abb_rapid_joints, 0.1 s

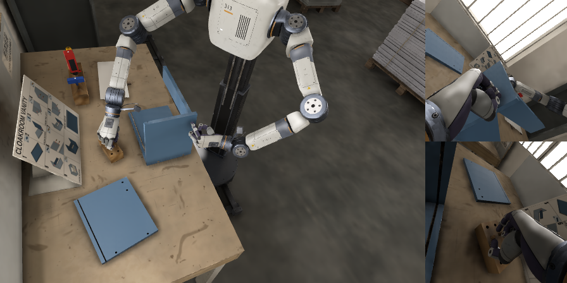R joints 53 36 -84 59 63 -19 10, 663 -238 906, 9 4 -100, 92 39 10, 11, tips 17 29 106, 17 65 108, 6 43 74, -10 40 66, -22 39 60. L joints 59 43 -111 84 43 46 110, 482 50 1090, -31 -95 5, -95 31 1, 0, tips 21 -44 80, 17 -48 124, 6 -44 75, -10 -40 66, -23 -39 60. Torso joints 923. Base. Camera 1152 381 1888, -61 -21 -76, -50 85 16
T_ROB_R: MoveAbsJ [52.7,35.8,-84.1,59.2,63.5,-18.7,9.9], vmax, fine, tool0;
T_ROB_R: g_MoveTo 10.7;
T_ROB_R: Set_thumb [17.5,28.8,106.2];
T_ROB_R: Set_index [17.5,65.4,108.0];
T_ROB_R: Set_middle [6.2,43.4,74.0];
T_ROB_R: Set_ring [-10.0,40.1,66.3];
T_ROB_R: Set_little [-21.6,39.0,59.7];
T_ROB_L: MoveAbsJ [59.3,43.4,-110.6,83.9,42.6,46.5,109.6], vmax, fine, tool0;
T_ROB_L: g_MoveTo 0.0;
T_ROB_L: Set_thumb [21.1,-44.0,80.2];
T_ROB_L: Set_index [17.2,-47.6,124.4];
T_ROB_L: Set_middle [5.7,-43.9,74.8];
T_ROB_L: Set_ring [-9.7,-40.4,66.2];
T_ROB_L: Set_little [-22.5,-38.5,59.7];
Set_torso [923.1];
Set_base [0.0,0.0,0.0];

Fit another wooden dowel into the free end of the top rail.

T_ROB_R: MoveAbsJ [52.0,34.4,-84.7,56.3,66.1,-17.0,7.2], vmax, fine, tool0;
T_ROB_R: g_MoveTo 10.5;
T_ROB_R: Set_thumb [17.4,29.0,106.2];
T_ROB_R: Set_index [17.4,65.2,108.0];
T_ROB_R: Set_middle [6.2,43.5,74.1];
T_ROB_R: Set_ring [-10.0,40.1,66.4];
T_ROB_R: Set_little [-21.0,39.1,59.0];
T_ROB_L: Set_thumb [21.1,-44.1,80.2];
T_ROB_L: Set_index [17.2,-46.8,124.1];
T_ROB_L: Set_middle [5.7,-43.9,74.7];
T_ROB_L: Set_ring [-9.7,-40.0,66.2];
T_ROB_L: Set_little [-22.5,-38.5,59.6];
